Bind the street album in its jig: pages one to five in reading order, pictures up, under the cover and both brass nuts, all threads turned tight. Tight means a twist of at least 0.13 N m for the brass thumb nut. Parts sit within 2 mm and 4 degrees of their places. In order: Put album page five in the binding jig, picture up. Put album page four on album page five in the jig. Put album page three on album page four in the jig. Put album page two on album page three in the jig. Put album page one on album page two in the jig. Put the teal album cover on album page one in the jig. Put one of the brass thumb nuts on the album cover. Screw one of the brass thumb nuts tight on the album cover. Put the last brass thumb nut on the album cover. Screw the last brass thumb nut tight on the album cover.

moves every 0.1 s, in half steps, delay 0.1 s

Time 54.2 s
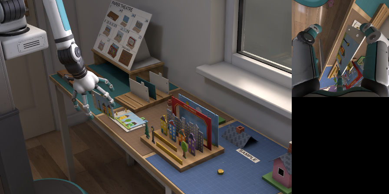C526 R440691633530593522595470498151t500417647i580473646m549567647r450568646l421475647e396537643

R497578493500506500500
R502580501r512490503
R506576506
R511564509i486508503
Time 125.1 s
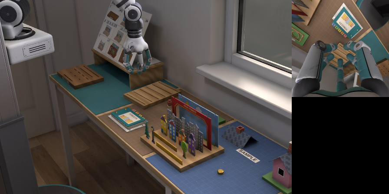C526 R484671667500600500463500593038t500473647i526491647m516522646r484522647l474492647e419531665

B493450499
B492447499
B491444498
B491441498
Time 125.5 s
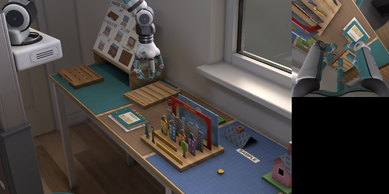C526 R496671647500600500463500593038t500473647i526491647m516522646r484522647l474492647e432531645

B491439499
B491438499
B491437498
B491437498
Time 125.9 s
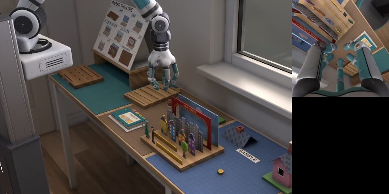C526 R511671623500600500463500593038t500473647i526491647m516522646r484522647l474492647e447531621

B491438498
B491439498
B491440499
B491441499
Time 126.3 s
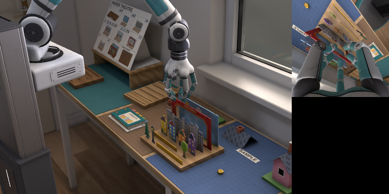C526 R526671598500600500464500593038t500473647i526491647m516522646r484522647l474492647e461531597

B492444498
B492447498
B493451499
B493454499
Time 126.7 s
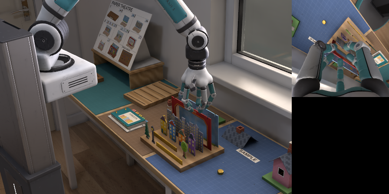C526 R538672579500600500464500593038t500473647i526491647m516522646r484522647l474492647e471531581

B494459499
B495463499
B496468499
B496473499
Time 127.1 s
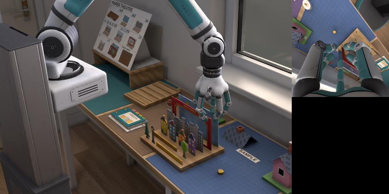C526 R549671561500600500465500594038t500473647i526491647m516522646r484522647l474492647e483531562

B496478500
B497484500
B499490500
hold
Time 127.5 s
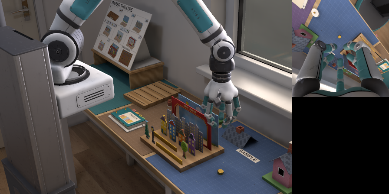C526 R553672553500600500465500594038t500473647i526491647m516522646r484522647l474492647e487531555

hold
hold
hold
hold
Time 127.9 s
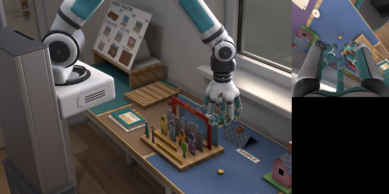C526 R553671553500600500465500594038t500473647i526491647m516522646r484522647l474492647e487531555

R499522502
R499550509500498500500
R499574513500496500500
R500588514
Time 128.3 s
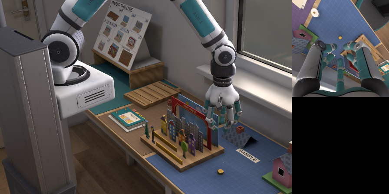C526 R554679554500600500464500593038t500473647i526491647m516522646r484522647l474492647e493537556

R500592514500496500500
R500588514
R500572512501498498500
R499550506501498498500
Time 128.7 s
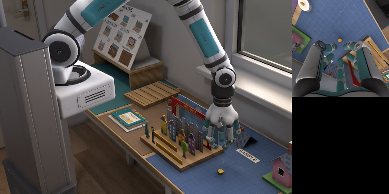C526 R554697557499600500462500592038t500473647i526491647m516522646r484522647l474492647e502547557

R498524503
R497506501
hold
hold
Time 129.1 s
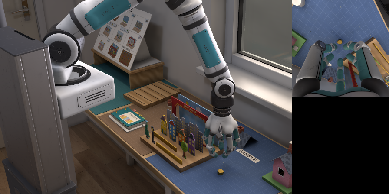C526 R554704558500600500461500592038t500473647i526491647m516522646r484522647l474492647e506552558

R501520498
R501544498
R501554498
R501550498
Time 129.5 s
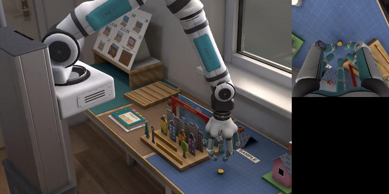C526 R555711558500600500461500592038t500473647i526491647m516522646r484522647l474492647e509558558

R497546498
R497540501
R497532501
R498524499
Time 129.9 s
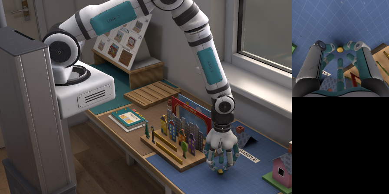C526 R555721558499600500461500592038t500473647i526491647m516522646r484522647l474492647e513566558

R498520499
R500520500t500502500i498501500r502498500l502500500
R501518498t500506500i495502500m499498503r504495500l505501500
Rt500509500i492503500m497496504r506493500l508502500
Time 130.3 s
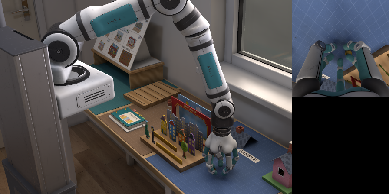C526 R554723559499600501461499592035t500474647i525492647m515520643r485521647l475492647e514568558

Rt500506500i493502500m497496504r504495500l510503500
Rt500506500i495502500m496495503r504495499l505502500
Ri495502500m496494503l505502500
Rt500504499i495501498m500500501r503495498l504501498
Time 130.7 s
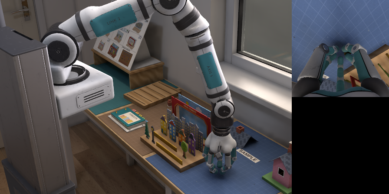C526 R554723559498600501461498592022t500483647i518494647m513518645r490514647l483494647e514567557

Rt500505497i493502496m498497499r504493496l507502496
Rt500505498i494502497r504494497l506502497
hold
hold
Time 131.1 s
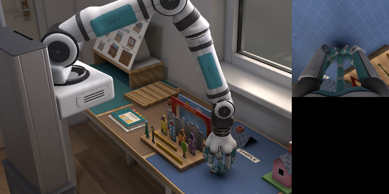C526 R555724558499600501461499592009t500488645i511497644m509512640r494509644l489496644e514568557

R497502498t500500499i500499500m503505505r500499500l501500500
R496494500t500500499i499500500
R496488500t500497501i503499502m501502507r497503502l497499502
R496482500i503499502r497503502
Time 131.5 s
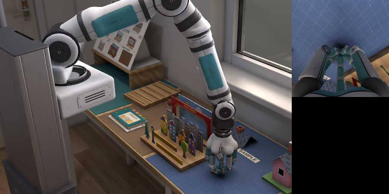C526 R555724558499600500461499592009t500487645i511496645m509512642r494509645l489496645e514568557

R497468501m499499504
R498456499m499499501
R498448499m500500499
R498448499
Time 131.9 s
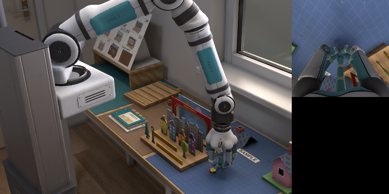C526 R555718558500600500461500592014t500485646i514496646m509513648r491512646l486495646e512562557

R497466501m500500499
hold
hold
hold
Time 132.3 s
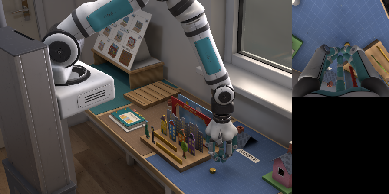C526 R555710558500600500461500592014t500485646i514496646m509512647r491512646l486495646e509557558

R487480501t500498500i502499500m501502500r499502500l497500500
R475464506500498500500t500494500i506498500m503504500r497505500l494499500
R469468509t500491500i509497500m505507500r495507500l491497500
R468480510500498500500t500490500i510497500m506508500r494509500l490497500
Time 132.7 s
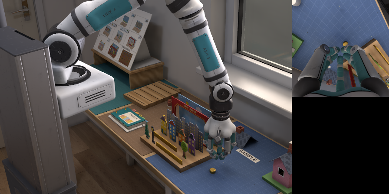C526 R552706559500600500460500592020t500481646i517494646m511515646r490514646l483495646e505551558

R480490506
hold
hold
hold
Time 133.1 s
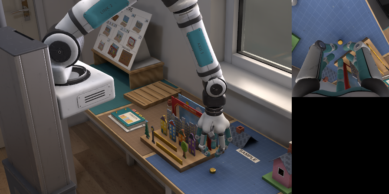C526 R548704560500600500460500591037t500473646i525492646m516521646r484522646l474492646e504550559

R497520501
R497544501
R497554501
R497552501
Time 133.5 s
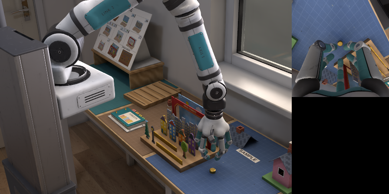C526 R548711560500600500460500591038t500473646i526492646m516522646r484522646l474492646e508556559

R498546499
R498540499
R498532499
R497524501
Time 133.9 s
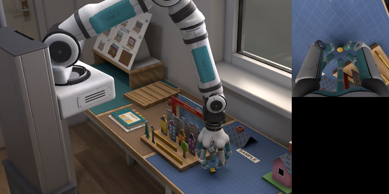C526 R548721560500600500460500591038t500473646i526492646m516522646r484522646l474492646e512564559

R497518501
R498516499
hold
hold
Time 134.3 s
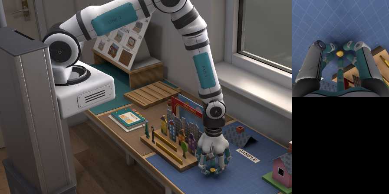C526 R548725560500600500460500591038t500473646i526492646m516522646r484522646l474492646e513567559

Rt500503500i497501500m498498500r501498500l503500500
Rt500506500i494502500m496495500r503495500l506501500
Rt500509500i491503500m494492500r505492500l509503500
Rt500504500i497501500m498497500r502497500l503501500
Rt500503498i494502497m497495497r503495497l506502497
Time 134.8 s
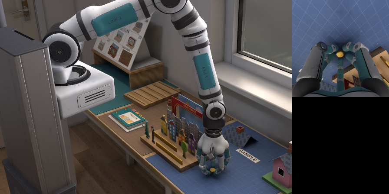C526 R548725560500600500460500591025t500480646i520494646m512516647r488517646l480494646e513567559

Rt500504498i494502497m496495497r504495497l506502497
hold
Rm498497499r502497499
hold
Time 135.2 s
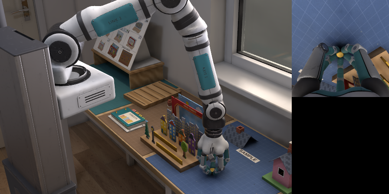C526 R548725560500600500460500591019t500483645i516495645m510514645r490514645l483494645e513567559

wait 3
R497496501
R497488501
R500482500
R500482500
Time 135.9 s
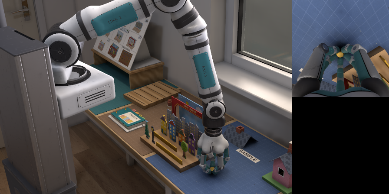C526 R548723560500600500460500591019t500483645i516495645m510514645r490514645l483494645e513565559

R498476499
R498462499
R498452499
R497446501
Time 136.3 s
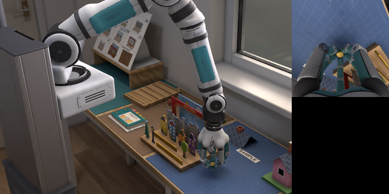C526 R548716560500600500460500591019t500483645i516495645m510514645r490514645l483494645e510559559

R497456501
R498478499
hold
Rm497497499
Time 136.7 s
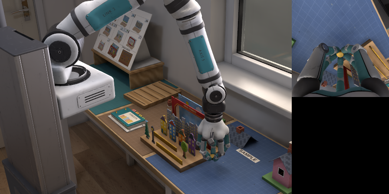C526 R548710560500600500460500591019t500483645i516495645m510514645r490514645l483494645e507554559

hold
R497482501500494500500m497497498
R496450502500482500500
R494418506500470500500
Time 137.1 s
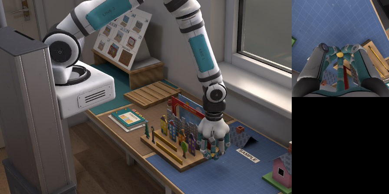C526 R548706560500600500454500589018t500483645i516495645m510514645r490514645l483494645e505551559

R489394514500460500500m498497498
R478394536500456500500
R460416564500456500500
R447448589500454500500
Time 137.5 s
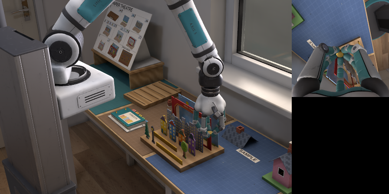C526 R545686566500600500431500573018t500483645i516495645m510513645r490514645l483494645e494538561

R439478601500454500500
R439494606502456501500
R441498609502456501500l503502499
R443500610502454501500
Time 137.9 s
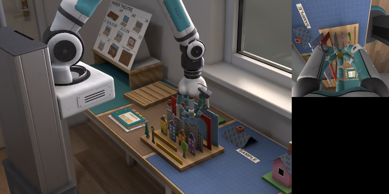C526 R530682592500600500409500541018t500483645i516495645m510513645r490514645l483494645e482530575

R441500609502454501500l504502498
R439500606502456501500
R434500602502456501500i497501499
R428498599502454501500
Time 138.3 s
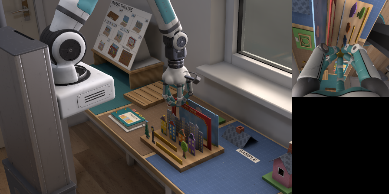C526 R518682613500600499401500511018t500483645i516495645m510513645r490514645l483495645e478530585

R422498595502454501500
R415500591502456501500
R408500584502456501500
R405498577502454501500
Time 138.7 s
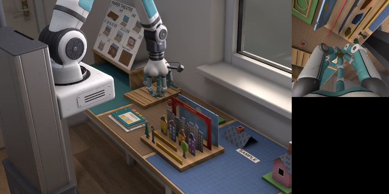C526 R497682636500600499404500472018t500483645i516495645m510513645r490514645l483495645e466530598

R402498573502454501500
R401500572502456501500
R401500572502456501500
R407516569502454501500
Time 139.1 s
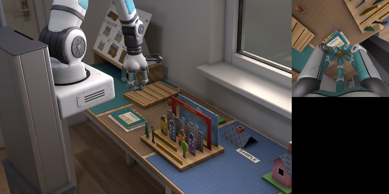C526 R476682653501600499419500441018t500483645i516495645m510513645r490514645l483495645e454531607

R416546566502454501500
R431576558502456501500
R444596548502456501500
R455592533501460503500t500501500
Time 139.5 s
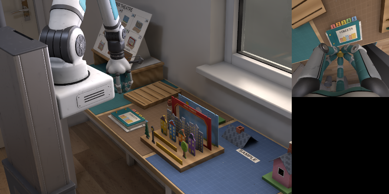C526 R461694665501600499441500419018t500483645i516495645m510513645r490514645l483495645e449538618

R469574523502470501500i497502498
R482546514503482502500
R492518505502492501500
R499502497i497501499
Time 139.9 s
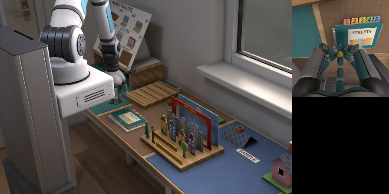C526 R455708670500600499458499409019t500482646i516495645m510513645r490514645l483495645e447552630

hold
R501498498502500501500t500502499
hold
hold
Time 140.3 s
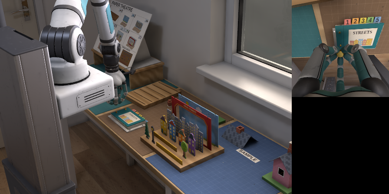C526 R455708670500600500459500409018t500482646i516495645m510513645r490514645l483495645e447552629

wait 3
R500498496
R501498494
hold
Ri496501498
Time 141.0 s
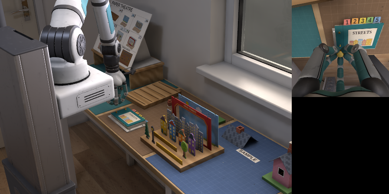C526 R455708669500600500458500409018t500483645i516495645m510513645r490514645l483495645e447552629

Rl504501498
R499500497r502497499
R499514497t500503498i495502497m497496497r502496498l505502497
R499530497
R499536497
R498532499t500502499m497496498
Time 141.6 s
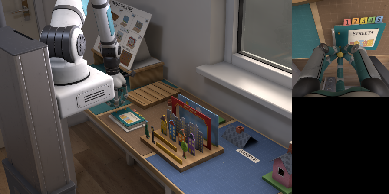C526 R455712669500600500458500409018t500483645i516495645m510513645r490514645l483494645e447555631

R498522496
R499514497
R501510498
R501508498501508498500
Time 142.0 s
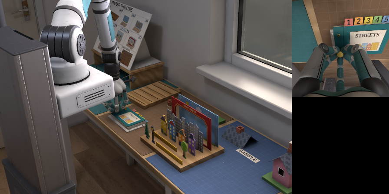C526 R455718669500600500458500409018t500483645i516495645m510513645r490514645l483494645e448560634

R499504497500544500500r503497498
R498500496500582500500
R499498497500598500500l505502498
R499498497500602500500r501496498
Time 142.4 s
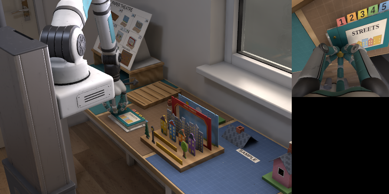C526 R455719669500600500431500427018t500483645i516495645m510513645r490514645l483495645e448561634

R499498497500602500500
R499498497500602500500
R499498497500602500500m496497498
R499498497500602500500
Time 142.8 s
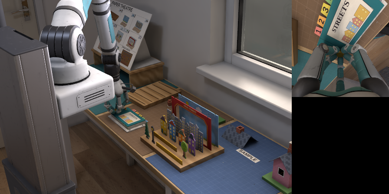C526 R455719669500600500400500496018t500483645i516495645m510513645r490514645l483495645e448561634

R499498497500602500500i496502498
R499498497500602500500
R499498497500602500500
R499498497500602500500l506501497
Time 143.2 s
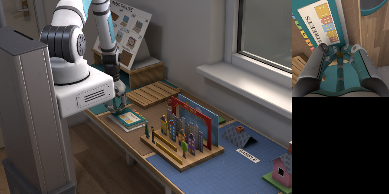C526 R455719669500600500426500567018t500483645i516495645m510513645r490514645l483495645e448561634

R500498496500602500500
R500498496500602500500
R499498497500602500500
R499498497500602500500m497496497
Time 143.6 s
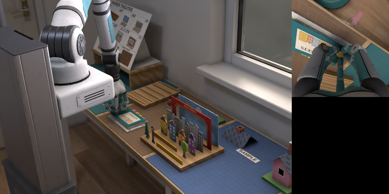C526 R455719669500600500504500600018t500483645i516495645m510513645r490514645l483494645e448561634

R499498497500602500500
R499498497500602500500
R500498496500602500500
R500498496500602500500
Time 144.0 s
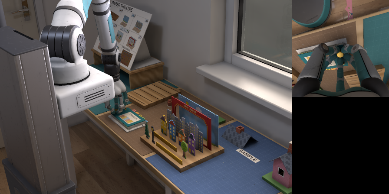C526 R455719669500600500566500575018t500483645i516495645m510513645r490514645l483494645e448561634

R499498497500602500500l505502498
R499498497500602500500
R499498497501602498500
R499498497501602498500
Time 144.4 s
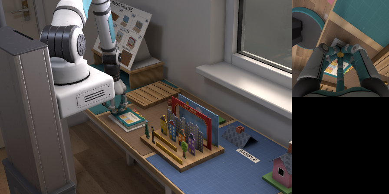C526 R455719669500600500600500497018t500483645i516495645m510513645r490514645l484495645e448561634

R499498497500602500500
R499498497500602500500
R499498497500604500500l505501497
R499498497500604500500
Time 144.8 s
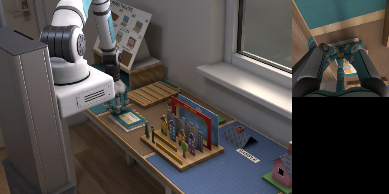C526 R455719669500600499569500428018t500483645i516495645m510513645r490514645l484495645e448561634

R499498497500602500500
R499498497501592498500i497501498m497498498r501497498l503501498
R498498496501554498500t500501500i499500500m499499500r500499500l501500500
R498496496500518500500t500499500i501500500m500501500r500501500l499500500
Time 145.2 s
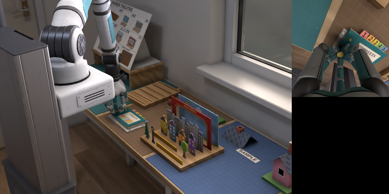C526 R455719669500600500506500400018t500483645i516495645m510513645r490514645l484495645e448561634

Rm500501500r499501500
Rt500499500i501500500m500501500r499501500l499500500
Rt500499500m501501500r499501500l499500500
Rt500497499i502500499m502502499r498502500l497499500
Rt500498500i502500499m502502500r499502500
